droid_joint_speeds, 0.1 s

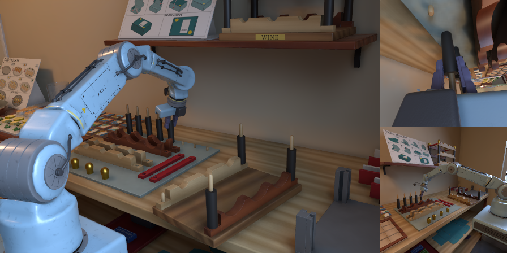R joints -20 64 -15 52 19 70 82, 746 240 83, 9 36 -93, -97 26 0, 22. Torso joints 585. Camera -258 -655 492, 74 60 -30, 61 -79 -6

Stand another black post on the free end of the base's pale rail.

[0.01, -0.19, 0.01, 0.10, -0.10, 0.16, -0.11, 1.00, 0.000]
